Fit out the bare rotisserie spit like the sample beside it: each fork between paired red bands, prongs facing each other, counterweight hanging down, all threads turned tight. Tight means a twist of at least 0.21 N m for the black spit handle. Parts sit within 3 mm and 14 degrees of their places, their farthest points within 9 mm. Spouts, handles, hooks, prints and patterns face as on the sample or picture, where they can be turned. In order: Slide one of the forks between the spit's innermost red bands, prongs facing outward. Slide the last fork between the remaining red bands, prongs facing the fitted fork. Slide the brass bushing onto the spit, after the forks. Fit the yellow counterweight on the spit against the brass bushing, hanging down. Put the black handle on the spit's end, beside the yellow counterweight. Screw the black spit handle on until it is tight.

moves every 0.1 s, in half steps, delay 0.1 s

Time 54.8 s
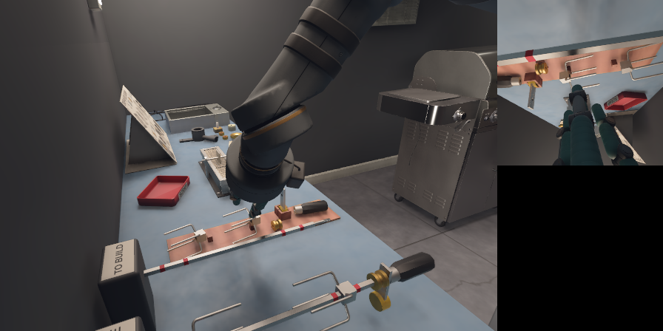C525 R496578377486576564436542436034e547479337

R493510504
R498502501503498501500
hold
R500500500500500500500
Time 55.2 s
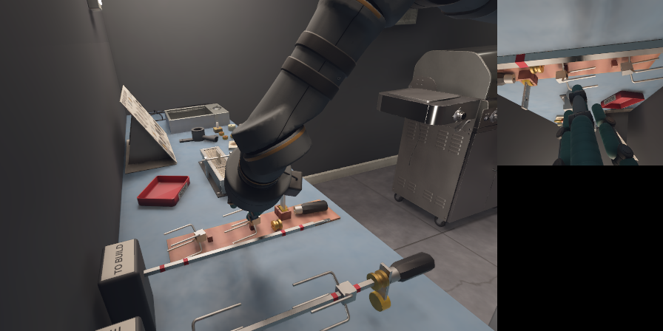C525 R495580378485573567438545436034e546484336

hold
R498502501
R499510506
R501520509
R501534516498500501500
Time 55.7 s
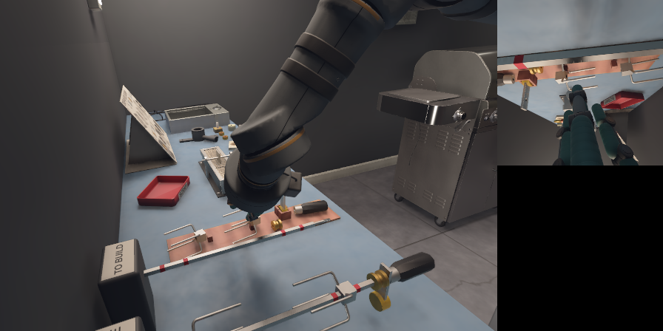C525 R495581379485573566438545436034e546484337

R500544522
R501546523498498501500
R497544521
R498538518
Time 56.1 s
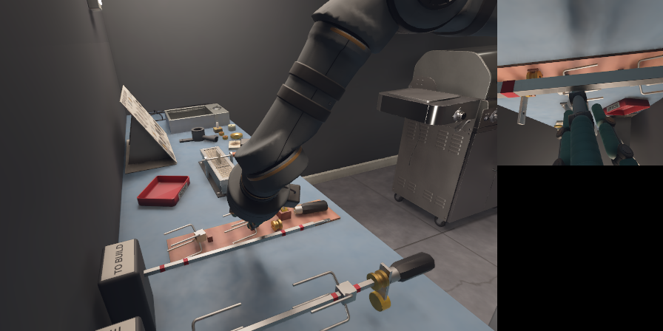C525 R495589383484574566438544435034e544490340

R498530518499500503500
R498524518
R497520517498500501466
R497514509
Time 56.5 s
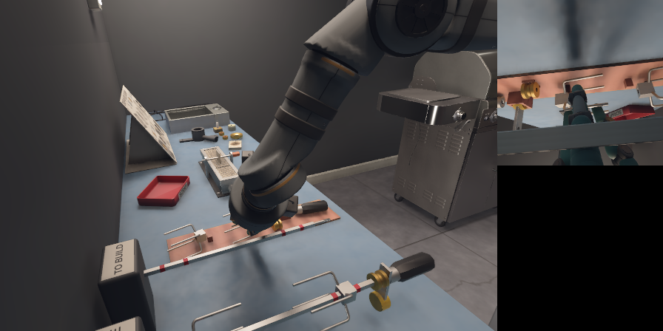C525 R494596387483574566438543435034e542496343

R498506504
R498502501
hold
hold
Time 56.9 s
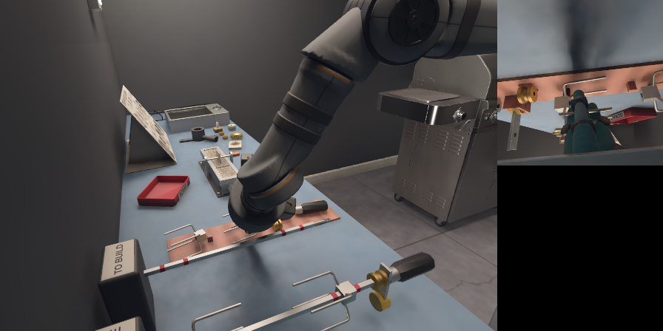C525 R493598388483574565438543435014e542498344

hold
hold
R501488502
R501474504
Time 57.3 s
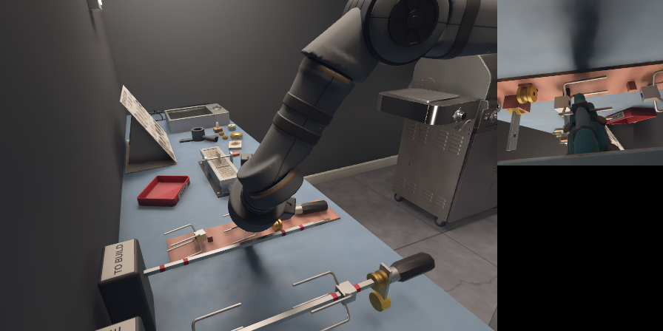C525 R493598388483574565438543435008e542498344

R503460505499506506500
R510452508497514514500
R517454508493526526500
R525462510490536535500
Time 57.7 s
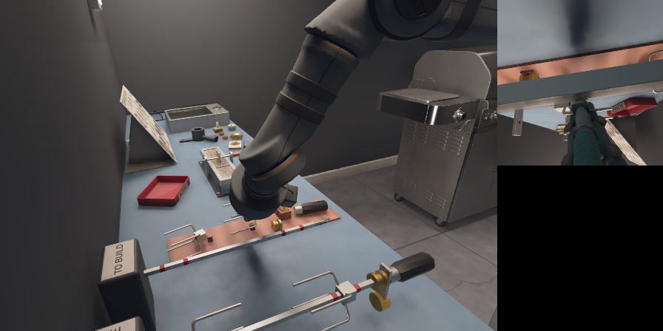C525 R494591389482574565433539437007e543490345

R530466509487542542500
R534468509486546545500
R537470509487548547500
R537472509486548548500
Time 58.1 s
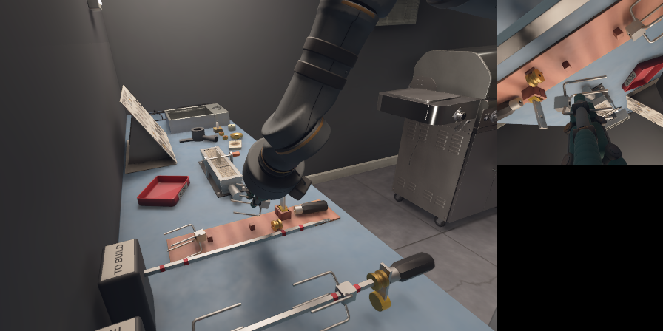C525 R501583391478574563410509458007e547478347

R539474505486548548500
R543476503485548546500
R546480501484550549500
R549484499483548547500
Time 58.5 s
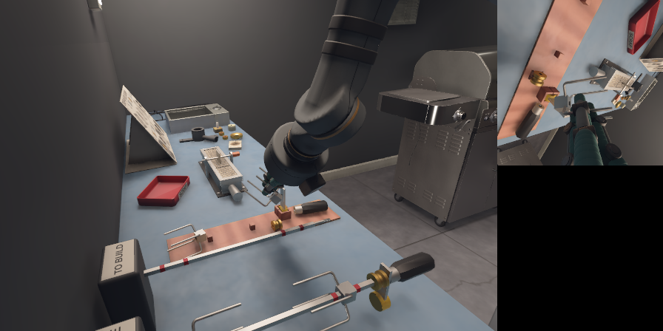C525 R509577393474573563404472493007e552469349

R554486498483548547500
R557488496483548547500
R562494493480548546500
R564496492480548546500
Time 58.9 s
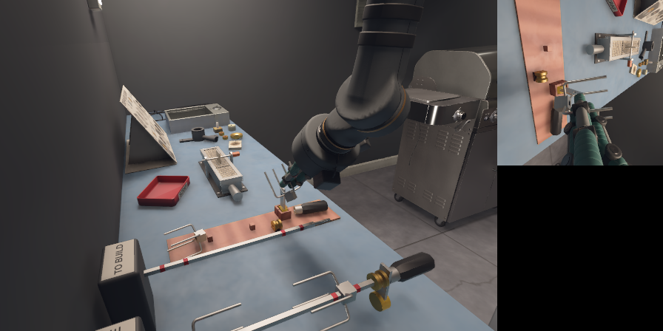C525 R521574392470572563424442530007e556464348

R567500489480546546500
R568502487480546546500
R568504484479548548500
R566506481479548548500
